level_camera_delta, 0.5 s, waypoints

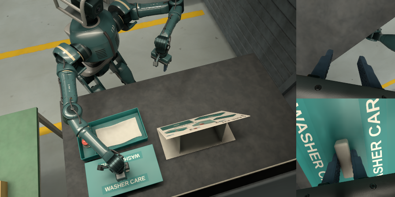R -171 1127 169, 0 100 -1, -27 1 96, 22. L 42 1018 750, 0 100 0, -81 0 59, 50. Base. Camera 1201, -3 88 47, 100 3 0

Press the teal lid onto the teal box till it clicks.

R479414550500498499478 L500500500 B500500500
